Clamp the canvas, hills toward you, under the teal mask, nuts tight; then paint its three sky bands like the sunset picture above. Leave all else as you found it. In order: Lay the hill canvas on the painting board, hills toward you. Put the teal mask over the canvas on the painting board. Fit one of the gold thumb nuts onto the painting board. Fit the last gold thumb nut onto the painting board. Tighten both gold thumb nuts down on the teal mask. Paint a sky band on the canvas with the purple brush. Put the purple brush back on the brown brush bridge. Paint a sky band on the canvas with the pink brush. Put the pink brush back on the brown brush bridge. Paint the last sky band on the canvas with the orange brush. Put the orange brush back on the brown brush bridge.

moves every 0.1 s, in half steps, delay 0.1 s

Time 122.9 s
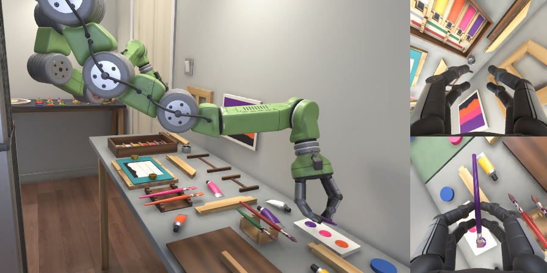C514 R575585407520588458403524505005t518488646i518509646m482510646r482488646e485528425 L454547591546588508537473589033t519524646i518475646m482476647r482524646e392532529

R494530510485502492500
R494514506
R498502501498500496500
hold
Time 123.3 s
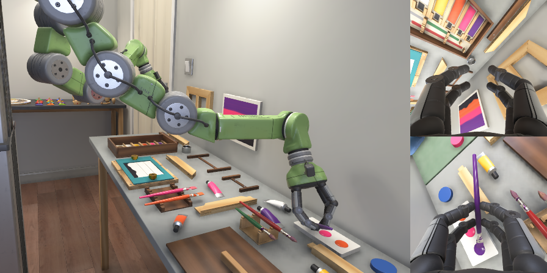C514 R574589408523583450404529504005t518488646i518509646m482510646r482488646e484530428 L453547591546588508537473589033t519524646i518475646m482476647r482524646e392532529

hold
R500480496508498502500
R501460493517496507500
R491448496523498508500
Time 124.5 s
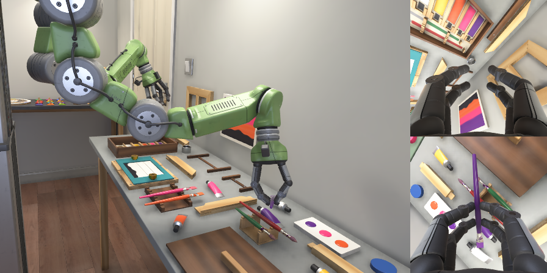C514 R546581423510594467406520527005t518488646i518509646m482510646r482488646e467536427 L453547591546588508537473589033t519524646i518475646m482476647r482524646e392532529

R402506558507522508500
R402506558507524508500
R402504558506524506500
R401504561504524507500
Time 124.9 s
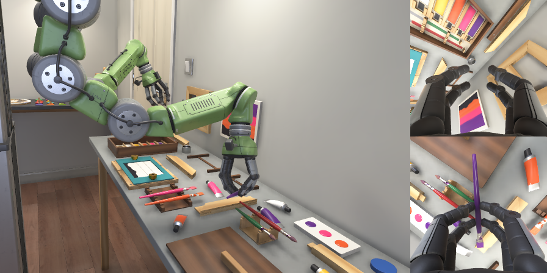C514 R526582435502596471411515543005t518488646i518509646m482510646r482488646e455537428 L453547591546588508537473589033t519524646i518475646m482476647r482524646e393532529

R401504561504524507500
R403504560504524507500
R403504560502524508500
R404502562502524508500
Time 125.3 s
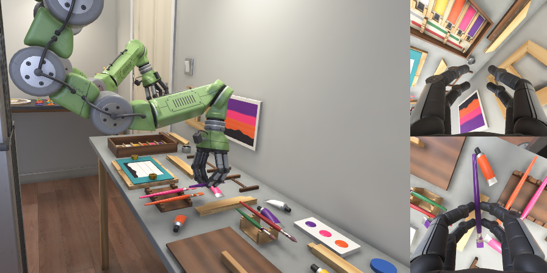C514 R506583448494596473418511557005t518488646i518509646m482510646r482488646e444533427 L453547591546588508537473589033t519524646i518475646m482476647r482524646e393532529

R404502562502524508500
R405502563502524508500
R405502563502524508500
R405500563502524508500e484484500
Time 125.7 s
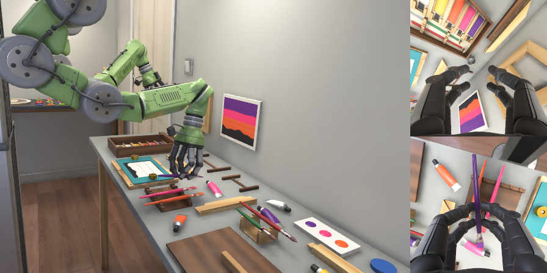C514 R486583461486596476428507569005t518488646i518509646m482510646r482488646e437526426 L453547591546588508537473589033t519524646i518475646m482476647r482524646e393532529

R405500563502524508500e488494502
R406500565500524509500e492498507
R408500566500522509500e497498511
R408498566500522509500e499502514
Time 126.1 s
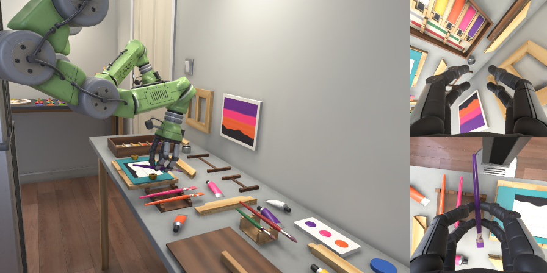C514 R467583475478595479440504580005t518488646i518509646m482510646r482488646e434524427 L453547591546588508537473589033t519524646i518475646m482476647r482524646e393532529

R410500565499524510500e502500520
R426510556494520515500
R449522544491516521500
R478530526489510522500
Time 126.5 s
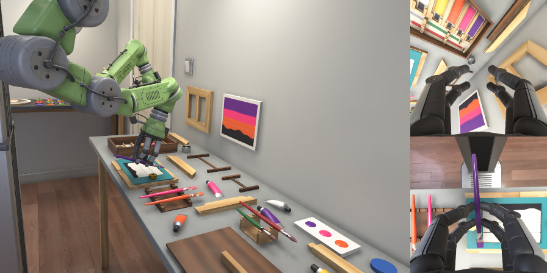C514 R451584487468592479451502587005t518488646i518509646m482510646r482488646e434524431 L453547591546588508537473589033t519524646i518475646m482476647r482524646e393532529

R499528514491504521500
R508518507
R509506504
R500502512
